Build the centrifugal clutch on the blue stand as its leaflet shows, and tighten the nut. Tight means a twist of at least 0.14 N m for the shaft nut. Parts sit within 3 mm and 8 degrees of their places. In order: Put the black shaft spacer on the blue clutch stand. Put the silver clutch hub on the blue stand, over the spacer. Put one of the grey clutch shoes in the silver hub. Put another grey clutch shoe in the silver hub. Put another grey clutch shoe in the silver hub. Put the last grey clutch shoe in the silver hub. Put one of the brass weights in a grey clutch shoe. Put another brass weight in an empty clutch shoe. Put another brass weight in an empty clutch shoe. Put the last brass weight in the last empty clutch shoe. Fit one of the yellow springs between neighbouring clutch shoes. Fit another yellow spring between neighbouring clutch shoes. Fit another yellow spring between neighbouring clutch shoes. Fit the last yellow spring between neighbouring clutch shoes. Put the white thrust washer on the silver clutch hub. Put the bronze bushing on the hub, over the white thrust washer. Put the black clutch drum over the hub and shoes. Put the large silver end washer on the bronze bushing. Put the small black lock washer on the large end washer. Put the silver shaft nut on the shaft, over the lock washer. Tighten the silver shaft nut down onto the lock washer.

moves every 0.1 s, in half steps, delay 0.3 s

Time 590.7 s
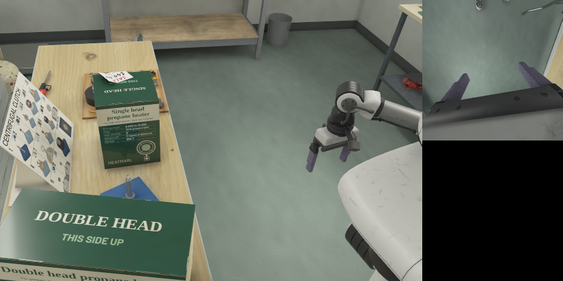C539 R594690458500600499409500459110e677648426

hold
R500494500
R500482500e500482500
R500466500e500464500
R500452500e500454500
R500450500e500454500
R500452500e500454500
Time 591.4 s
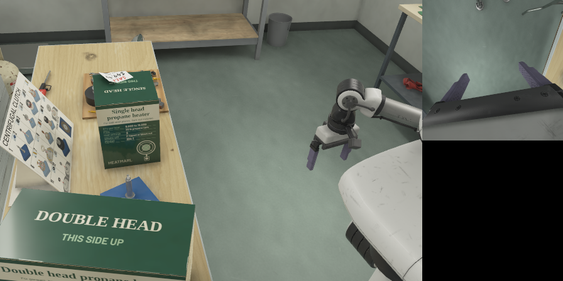C539 R594686458500600500409500459110e676644426

R500456500e500456500
R500466500e500462500
R500482500e502476500
hold
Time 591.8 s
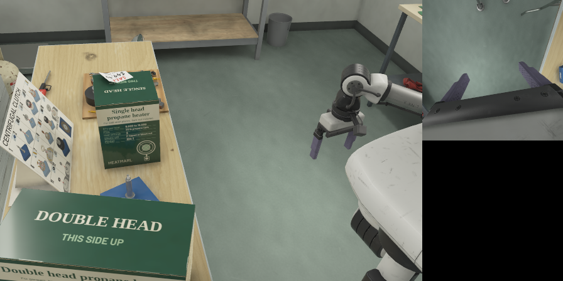C539 R594675458500600500409500459110e676634426

hold
hold
hold
hold
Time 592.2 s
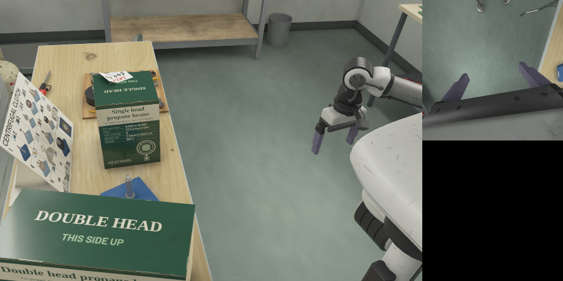C539 R594673458500600499409500459110e677631426

hold
B501498502
B503496503
B505494504
B506492506
B507490508
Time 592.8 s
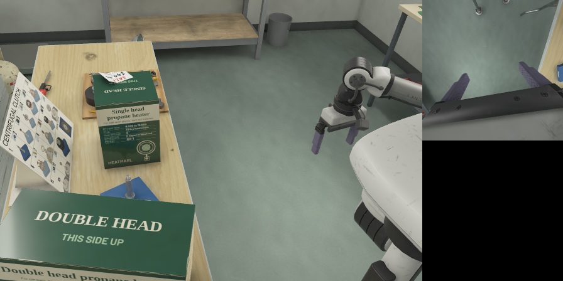C539 R594673458500600500409500459110e677631427

B509488509
B510486510
B511484511
B513483512
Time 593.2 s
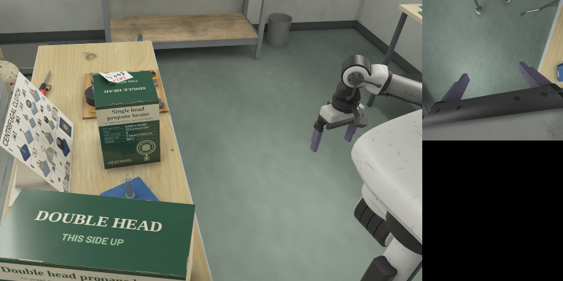C539 R593673462500600500410500457110e677631433

B514481514
B515479516
B517478517
B518476518
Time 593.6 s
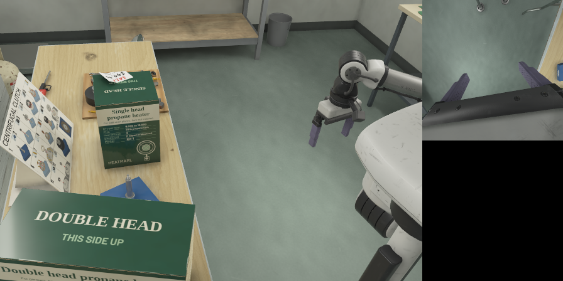C539 R593673468500600500411500454110e677631443

B519474519
B521473520
B522472521
B523470523
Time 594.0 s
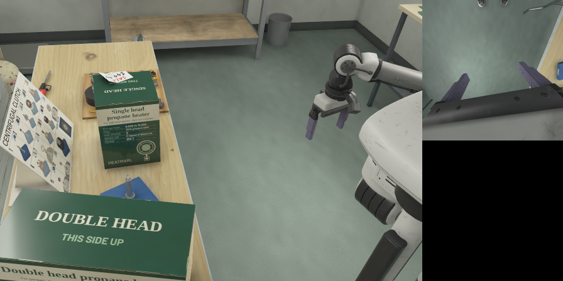C539 R591673477500600500414500449110e677631457

B524468524
B525467525
B526466525
B527465527
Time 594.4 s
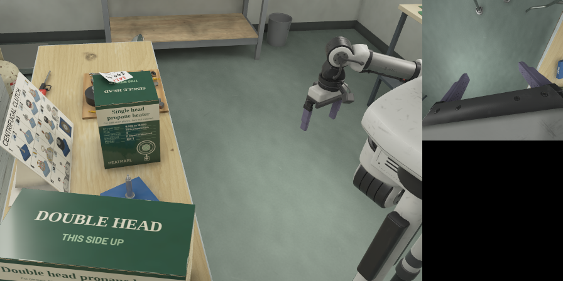C539 R589673488500600500417500444110e676631474

B528463528
B529462528
B529461529
B530460530
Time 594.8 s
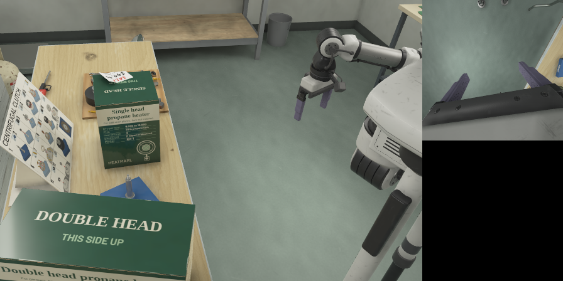C539 R585673502500600500422500437110e673631495

B531459531
B532459531
B533458532
B534457533
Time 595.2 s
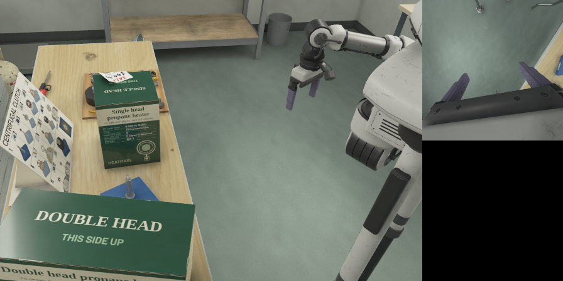C539 R580673516500600500428500431110e667631517

B534456533
B534455533
B534455534
B535455534
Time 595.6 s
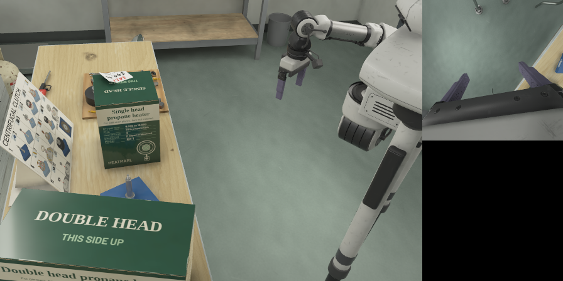C539 R572673532500600499435500424110e659631541

B535455534
B535454534
B535454535
B536454535
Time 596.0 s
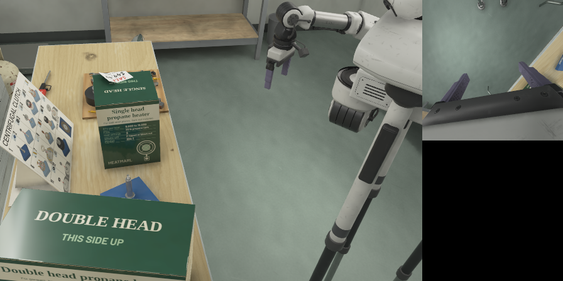C539 R563673547500600500443500418110e648631566

B536454535
B536454535
B535454535
B535454534
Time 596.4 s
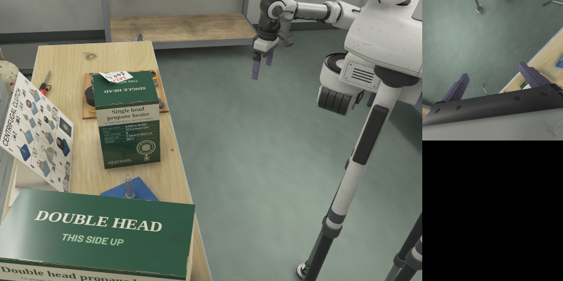C539 R551673562500600500452500412110e635631589

B535455534
B535455534
B535455534
B534456534
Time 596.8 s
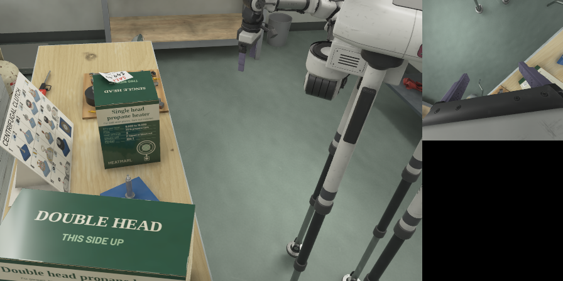C539 R539673575500600500461500408110e619631611

B534456533
B533457532
B532458532
B532459531
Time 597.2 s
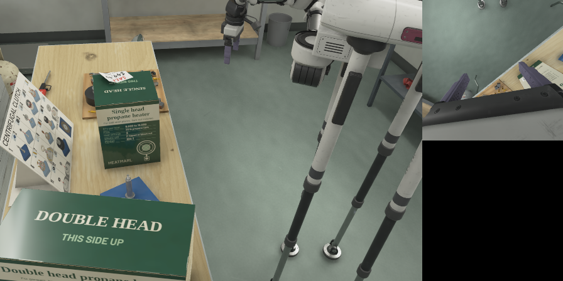C539 R525673587500600499471500404110e601631630

B531459530
B530460530
B529461530
B529463528
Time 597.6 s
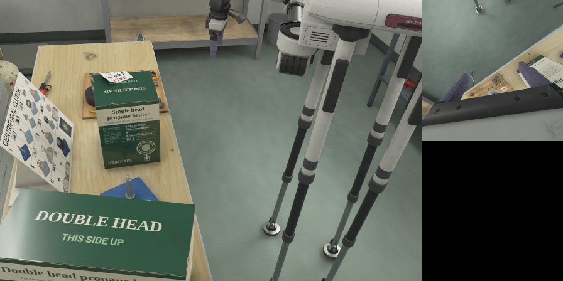C539 R511673596500600500480500402110e583631647

B528464527
B527465526
B526466526
B525467525
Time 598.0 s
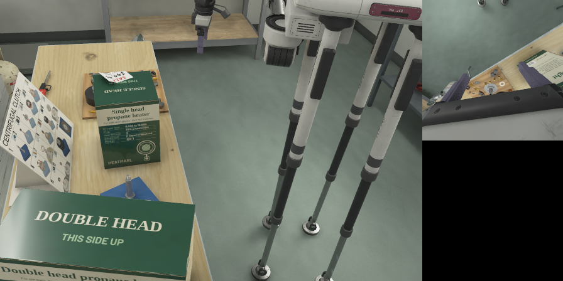C539 R498673604500600500489500401110e565631660

B524468524
B522470522
B521472521
B520473520
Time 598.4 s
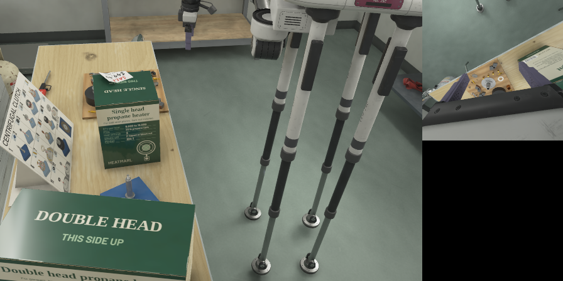C539 R485673609500600500496500400110e548631671

B519474519
B518476518
B517478516
B515480515
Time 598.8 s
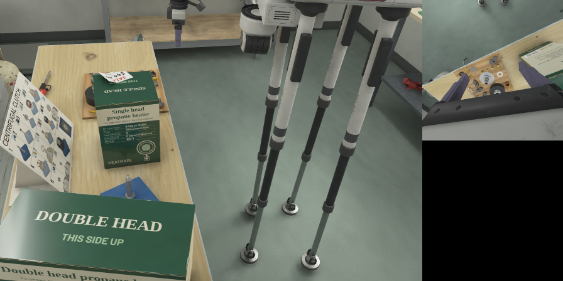C539 R475673613500600500503500400110e535631678

B514482514
B513483513
B511485511
B509487510
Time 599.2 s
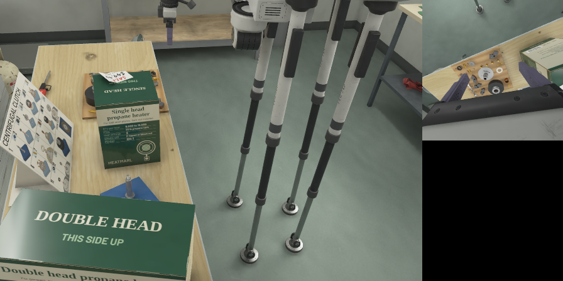C539 R467673616500600500507500400110e524631683

B508488508
B507490507
B506492506
B504495504
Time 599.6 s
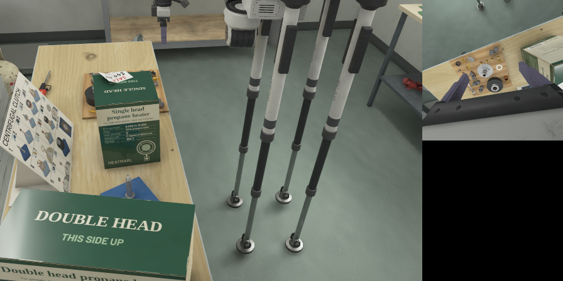C539 R461673617500600500511500401110e516631687

B503497503
hold
hold
hold
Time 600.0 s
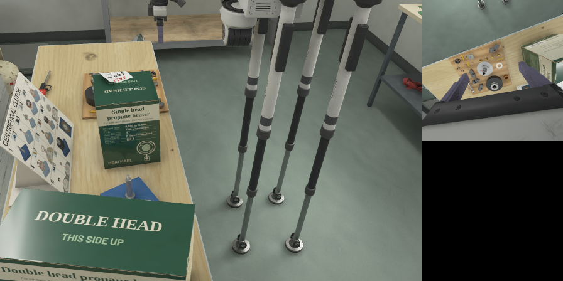C539 R459673618500600500512500401110e513631688

R496502502500504500500
R490506506500508500500
R484510510500514500500
R480514512500522500500
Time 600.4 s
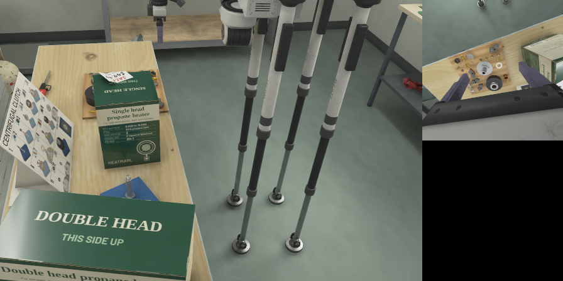C539 R458673618500600500512500401110e513631688

R476518514500530500500
R472520515500536500500
R470520517500538500500
R470520517500538502500
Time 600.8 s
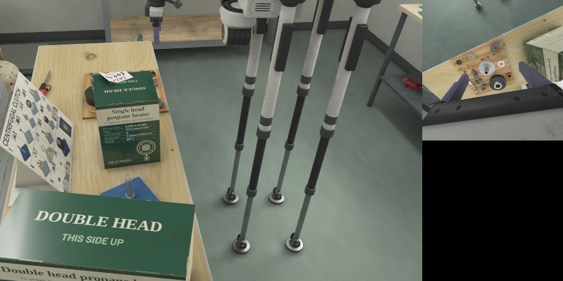C539 R455676620500600500499500400110e513631688

R470520517500538502500
R470518515500536500500
R470520515500536500500e492488494
R470520517500538500500
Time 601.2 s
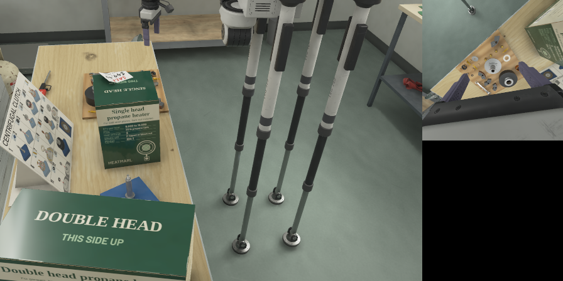C539 R448680624500600499471499404110e512630687

R470520517500538500500
R470520517500536502500
R470520517502538502500
R472520515502538500500
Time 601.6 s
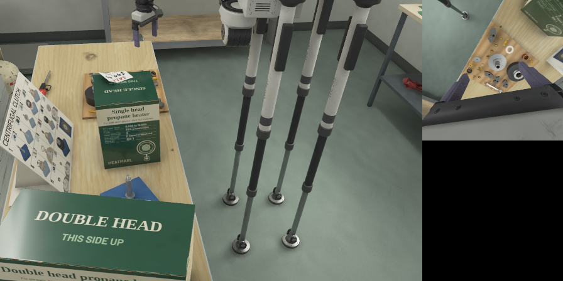C539 R442684628501600499445500416110e509628686

R470520515500536500500
R470520517500536500500
R470520517500538500500
R470520515500538502500
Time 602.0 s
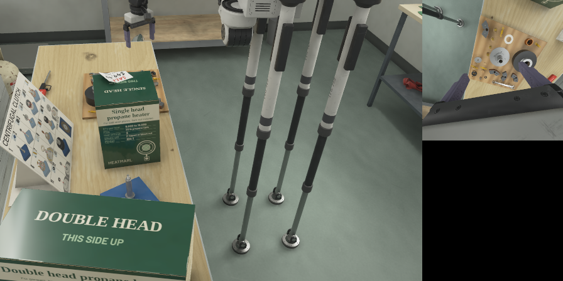C539 R435689631500600500424500435110e506628685

R470520515500538502500
R470520517500538500500
R470520517500536500500
R470520517500536500500
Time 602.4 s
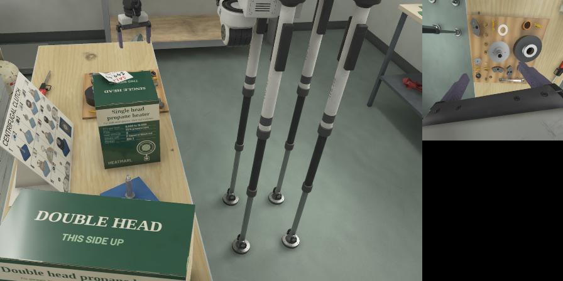C539 R428693635500600500409500459110e503629684

R472520517500538500500
R470520515502538500500
R470520515502536502500
R470520517500536502500
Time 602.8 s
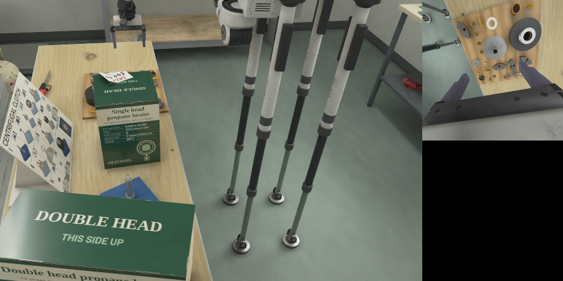C539 R422697639500600499401500486110e499630683

R472520517500538500500
R470520517500538500500
R470520515500538500500
R470520515500536500500
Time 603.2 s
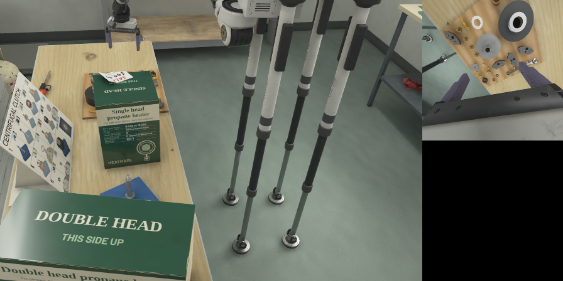C539 R415702642500600500401500514110e494631681

R474520515502534500500
R476518516502530502500
R478514512500524502500
R482512510500520500500
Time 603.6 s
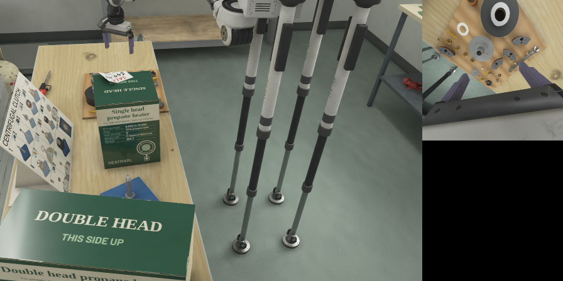C539 R409706646501600500409501541110e490633680

R488508508500514500500
R492506504500508500500
hold
hold
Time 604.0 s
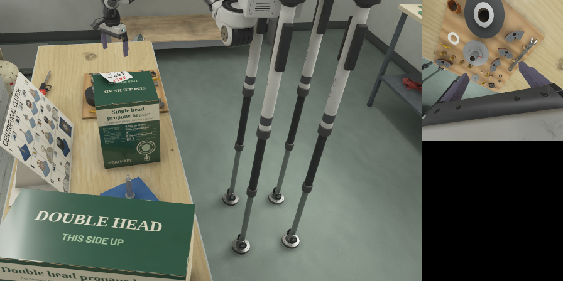C539 R404709648500600500417500556110e487635679

R500500500
hold
hold
R504502504500504500500
R510504508498508502460
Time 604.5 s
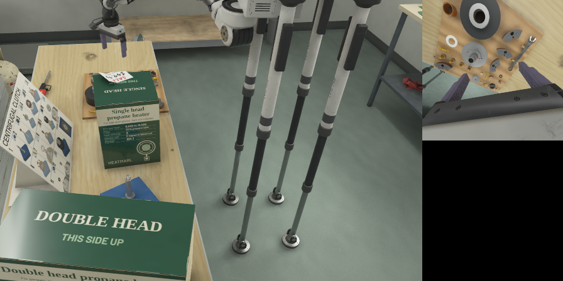C539 R404709649500600500418500558110e487635678

R518506514498514504460
R526506521496522504460
R530508525496530504460
R533512527494534506460
R535512529494536506469
